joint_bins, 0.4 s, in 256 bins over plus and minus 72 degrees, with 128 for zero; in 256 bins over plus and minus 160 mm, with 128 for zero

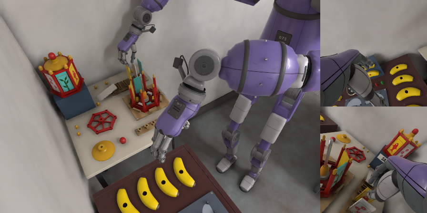R joints 89 96 -116 91 91 -13 0, 356 -551 950, 9 0 -100, 99 -10 9, 15, tips 15 32 125, 24 62 126, 7 62 126, -10 41 66. L joints 97 13 -89 69 -123 71 -118, 605 -7 1113, 0 0 -100, -100 0 0, 96, tips 15 12 123, 21 -106 124, 4 -106 125, -13 -107 122. Torso joints 537. Base. Camera 831 252 1632, -41 -52 -75, -72 69 -8

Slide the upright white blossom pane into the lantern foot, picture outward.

123 119 122 120 80 135 188 41 128 128 128 128 128 128 128 128 128 128 128 128 128 128 128 128 128 128 128 255 128 128 128 128 128 128 128 128 128 128 128 128 128 128 128 128
